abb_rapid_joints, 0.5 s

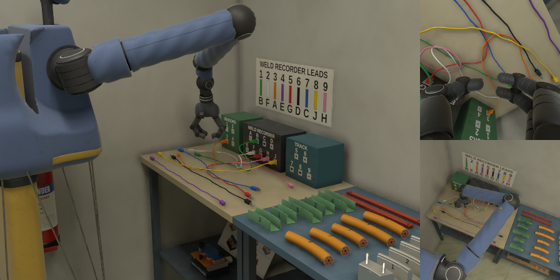R joints 108 23 -118 111 -55 0 50, 734 4 135, 15 15 -98, -59 80 3, 23, tips 0 -23 159, 15 22 160, -15 22 160. Torso joints 770. Base. Camera -502 -1916 739, 52 81 -26, 84 -55 -2
MoveAbsJ [108.1,23.0,-118.4,110.8,-55.4,-0.1,49.9], vmax, fine, tool0;
g_MoveTo 23.3;
Set_thumb [0.0,-23.5,158.6];
Set_index [15.2,22.5,160.0];
Set_middle [-15.2,22.2,159.8];
Set_torso [770.3];
Set_base [0.0,0.0,0.0];

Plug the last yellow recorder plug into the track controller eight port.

MoveAbsJ [105.5,10.9,-116.8,108.4,-52.7,0.5,37.4], vmax, fine, tool0;
Set_thumb [0.0,-23.4,158.6];
Set_index [15.2,23.2,160.3];
Set_middle [-15.2,22.4,159.6];
Set_base [0.0,0.1,0.0];
